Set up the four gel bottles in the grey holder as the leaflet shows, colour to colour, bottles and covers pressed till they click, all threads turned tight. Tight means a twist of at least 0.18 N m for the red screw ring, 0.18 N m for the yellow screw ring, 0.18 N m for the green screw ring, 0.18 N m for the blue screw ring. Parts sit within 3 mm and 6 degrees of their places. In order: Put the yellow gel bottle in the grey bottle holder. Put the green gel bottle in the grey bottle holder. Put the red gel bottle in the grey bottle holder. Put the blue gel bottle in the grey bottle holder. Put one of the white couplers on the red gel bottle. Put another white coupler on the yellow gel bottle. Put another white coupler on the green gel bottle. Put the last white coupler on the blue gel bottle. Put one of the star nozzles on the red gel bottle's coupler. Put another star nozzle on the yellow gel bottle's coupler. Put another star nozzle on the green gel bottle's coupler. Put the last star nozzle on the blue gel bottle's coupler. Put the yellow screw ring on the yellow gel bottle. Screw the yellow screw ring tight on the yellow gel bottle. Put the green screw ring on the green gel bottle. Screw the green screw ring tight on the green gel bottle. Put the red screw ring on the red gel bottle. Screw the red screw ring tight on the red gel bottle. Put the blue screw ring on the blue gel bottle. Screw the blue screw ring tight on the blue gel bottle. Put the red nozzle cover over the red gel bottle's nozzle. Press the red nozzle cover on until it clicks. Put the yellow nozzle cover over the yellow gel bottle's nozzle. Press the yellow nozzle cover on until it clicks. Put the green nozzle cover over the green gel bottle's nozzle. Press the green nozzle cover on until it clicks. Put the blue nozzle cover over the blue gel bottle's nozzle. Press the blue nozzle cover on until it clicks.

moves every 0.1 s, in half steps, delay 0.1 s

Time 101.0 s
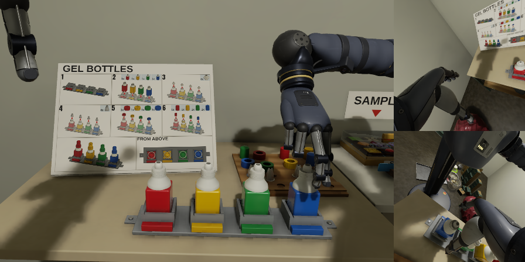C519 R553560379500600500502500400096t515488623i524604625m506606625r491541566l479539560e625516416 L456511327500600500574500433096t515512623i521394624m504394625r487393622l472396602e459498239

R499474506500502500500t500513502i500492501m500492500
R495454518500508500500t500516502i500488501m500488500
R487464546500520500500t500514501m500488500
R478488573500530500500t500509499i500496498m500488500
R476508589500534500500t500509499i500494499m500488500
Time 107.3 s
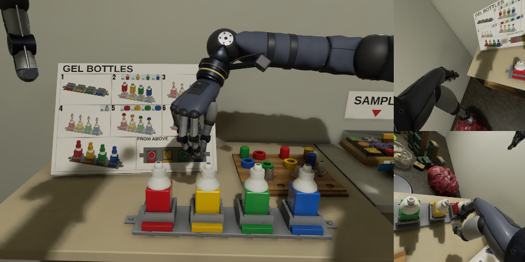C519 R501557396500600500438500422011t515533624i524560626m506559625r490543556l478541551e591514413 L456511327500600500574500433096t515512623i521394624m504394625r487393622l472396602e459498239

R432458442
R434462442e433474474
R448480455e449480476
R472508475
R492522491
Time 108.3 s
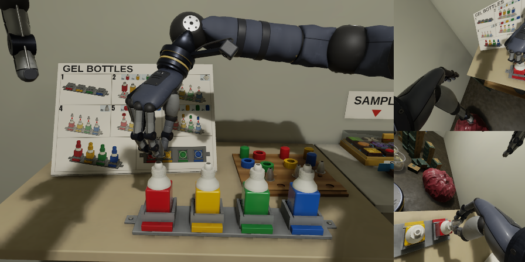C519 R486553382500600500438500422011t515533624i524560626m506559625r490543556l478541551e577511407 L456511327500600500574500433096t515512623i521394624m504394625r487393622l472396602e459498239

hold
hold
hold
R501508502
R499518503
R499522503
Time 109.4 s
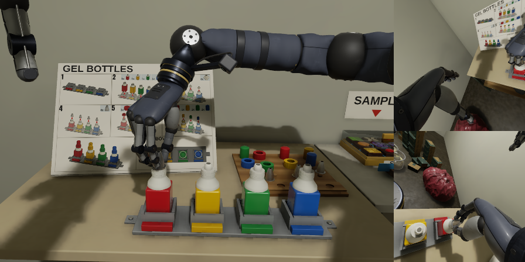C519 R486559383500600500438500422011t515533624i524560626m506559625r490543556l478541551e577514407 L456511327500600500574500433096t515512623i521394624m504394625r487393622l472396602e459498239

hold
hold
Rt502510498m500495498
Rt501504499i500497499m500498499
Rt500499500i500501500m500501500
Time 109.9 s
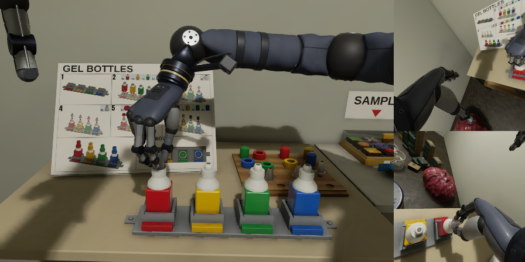C519 R486559383500600500438500422012t515532625i524560625m506559625r490543556l478541551e577514407 L456511327500600500574500433096t515512623i521394624m504394625r487393622l472396602e459498239

Rt500499500i500502500m500502500
Rt500498500i500503500m500503500
Rt500497500i500504500m500504500
Rt500492500i500508500m500509500r500499502l500499502
Rt500494500m500508500r500498506l501497503
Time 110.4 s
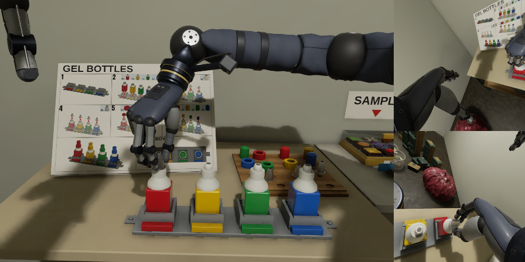C519 R486559383500600500438500422023t515528625i524566626m506565625r490542557l478541552e577514407 L456511327500600500574500433096t515512623i521394624m504394625r487393622l472396602e459498239

Rr500500505l501498505
Rr500500503
Rt500499500r500500502
Rr500500502l500500502
Rr500500502
Rr500500502l500500502
hold
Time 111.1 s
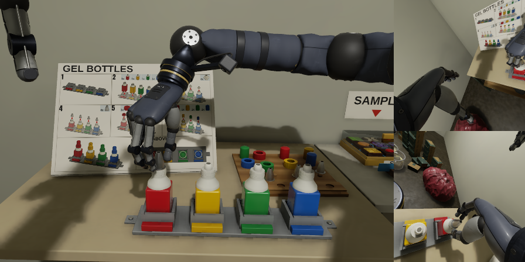C519 R486559383500600500438500422032t515523625i524570626m506570625r490541565l478539559e577514407 L456511327500600500574500433096t515512623i521394624m504394625r487393622l472396602e459498239

Rr500499501l501500501
Rr500499501l501500501
R500498500
R501482502r500500501
R504462502r500500501
R521448510
R542444521e538470518 Le500500500
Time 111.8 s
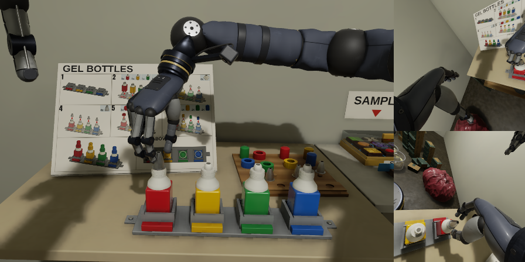C519 R487552384500600500438500422032t515523625i524570626m506570625r490540566l479539560e578511408 L456511327500600500574500433096t515512623i521394624m504394625r487393622l472396602e459498239

R562464534e562480527
R577496543e579500530
R585518548e582512528
R585524548499500498500
R586526545
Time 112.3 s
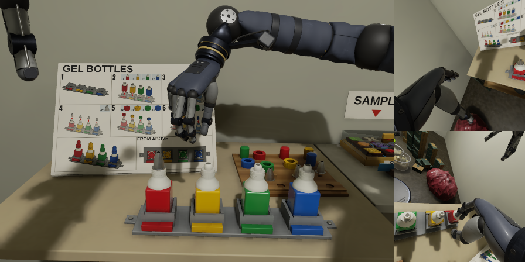C519 R508551395500600500437500422032t515523625i524570626m506570625r490540566l479539560e599511415 L456511327500600500574500433096t515512623i521394624m504394625r487393622l472396602e459498239

R586524545
R584524546
R584524546e578508503
R584524546e575502499
R584526546e575506495
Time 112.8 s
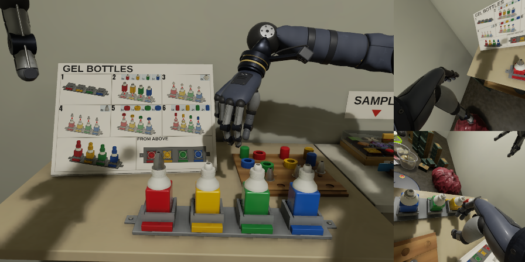C519 R531557408500600500437500422032t515523625i524570626m506570625r490540566l479539560e621514416 L456511327500600500574500433096t515512623i521394624m504394625r487393622l472396602e459498239

R584526546e573506491
R584524546e571502488
R584526546
R584526546
R584526546
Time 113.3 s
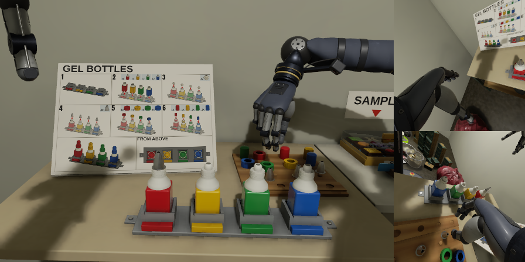C519 R554564420500600500437500422032t515523625i524570626m506570625r490540566l479539560e639516413 L456511327500600500574500433096t515512623i521394624m504394625r487393622l472396602e459498239

R581526545
R561534532
R535540518
R513530506
R502512503
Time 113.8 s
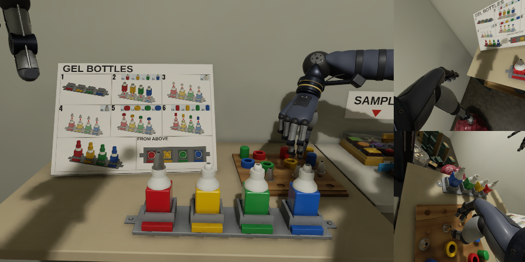C519 R568573428500600500438500422032t515523625i524570626m506570625r490540566l479539560e647517410 L456511327500600500574500433096t515512623i521394624m504394625r487393622l472396602e459498239

R500502500
hold
R500500500
hold
hold
R500520500
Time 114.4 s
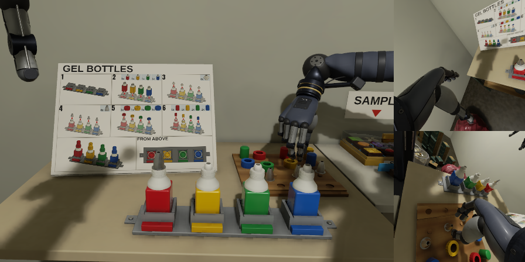C519 R568573428500600500438500422032t515523625i524570626m506570625r490540566l479539560e647517410 L456511327500600500574500433096t515512623i521394624m504394625r487393622l472396602e459498239

R500538500
R500546500
R498544501e494504502
R500534500
R500520500
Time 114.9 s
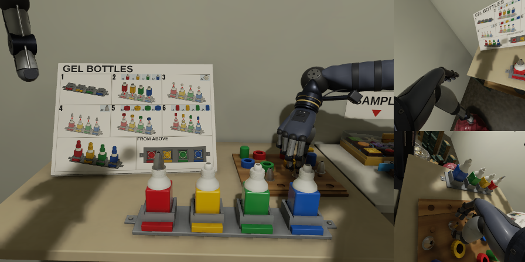C519 R568583428500600500438500422032t515523625i524570626m506570625r490540566l479539560e646519411 L456511327500600500574500433096t515512623i521394624m504394625r487393622l472396602e459498239

R502510499
hold
hold
hold
Rt500506500i500494500m500495500
hold
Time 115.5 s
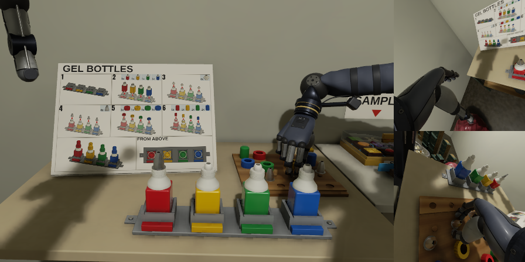C519 R568585428500600500438500422030t515524625i524569626m506569625r490540566l479539560e646519411 L456511327500600500574500433096t515512623i521394624m504394625r487393622l472396602e459498239

Rt500506500i500494500m500495500
Rt500505500i500494500m500495500
Rt500505500i500494500m500495500
Rt500505500i500494500m500495500
Rt500501500i500498500m500495500
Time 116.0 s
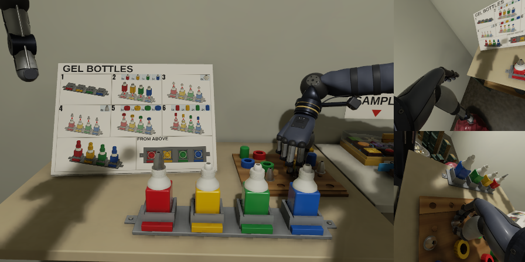C519 R568585428500600500438500422014t515532625i524560626m506561626r490540566l479539560e646519411 L456511327500600500574500433096t515512623i521394624m504394625r487393622l472396602e459498239

Rt500502499i499497499m500499499
Rt501507498i499496499m500498499r500500499l500500499
Rt501513496i499494498m500497498r500500497l500500498
Rt502515496i499493498m500495498l501500497
Rt502513496r500500497
